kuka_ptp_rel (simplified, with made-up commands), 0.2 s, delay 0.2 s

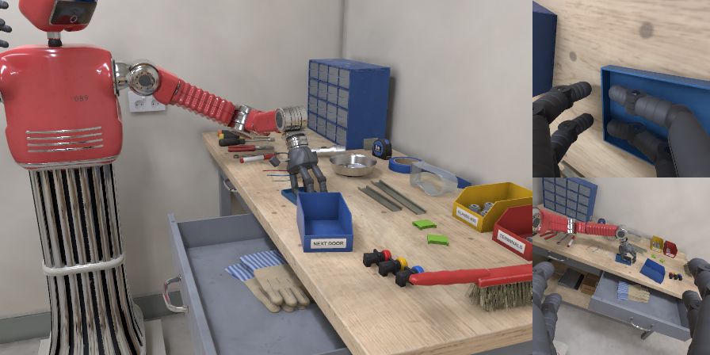R joints 79 34 -24 108 120 -78 57, 403 -60 614, -7 95 -29, 93 17 33, 126, tips 18 -74 147, 18 74 147, -18 74 147, -18 -74 147. L joints -1 62 19 95 61 -75 2, 488 628 159, 50 7 -86, -86 -10 -50, 17, tips 18 -4 140, 18 -37 147, -18 -37 147, -18 -6 136. Torso joints 431. Camera 1589 171 633, -91 27 -32, 29 96 0

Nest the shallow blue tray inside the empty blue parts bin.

R: PTP_REL {A1 0.03, A2 -0.04, A3 -0.05, A4 -0.01, A5 -0.04, A6 0.02, A7 0.02}
L: PTP_REL {A1 0.03, A2 -0.01, A3 -0.02, A4 -0.08, A5 0.02, A6 0.02, A7 -0.06}
L: GRIP(17.5)
L: SET_ring({ring_x 0.0, ring_y 2.1, ring_z 1.3})
